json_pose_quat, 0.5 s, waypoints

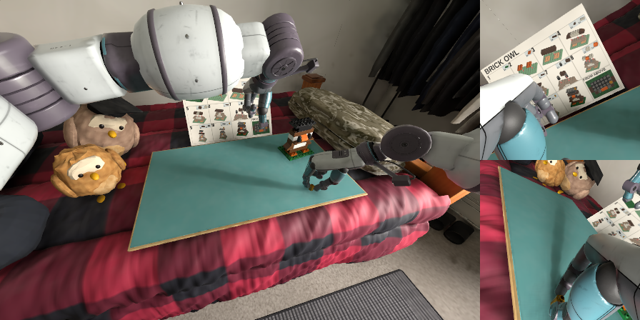R 562 -315 48, 6 10 -99, 53 84 12, 0, tips 22 44 153, 24 75 154, 9 54 83. L 748 -145 207, 1 0 -100, -98 -22 -1, 38, tips 22 -18 143, 22 -98 145, 9 -54 93. Camera 263 -13 480, 73 -12 -68, -16 -99 0
{"right": {"position": [0.562, -0.315, 0.048], "rotation": [0.016, 0.279, 0.958, 0.056], "gripper": 0.000, "thumb": [0.022, 0.044, 0.153], "index": [0.024, 0.075, 0.154], "middle": [0.009, 0.054, 0.083]}, "left": {"position": [0.748, -0.145, 0.207], "rotation": [0.002, -0.780, 0.626, -0.003], "gripper": 0.038, "thumb": [0.022, -0.018, 0.143], "index": [0.022, -0.098, 0.145], "middle": [0.009, -0.054, 0.093]}}

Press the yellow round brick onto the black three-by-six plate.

{"right": {"position": [0.563, -0.315, 0.057], "thumb": [0.023, 0.053, 0.151], "index": [0.025, 0.067, 0.152], "middle": [0.009, 0.056, 0.078]}, "left": {"thumb": [0.022, -0.019, 0.143], "index": [0.022, -0.099, 0.145], "middle": [0.009, -0.054, 0.092]}}
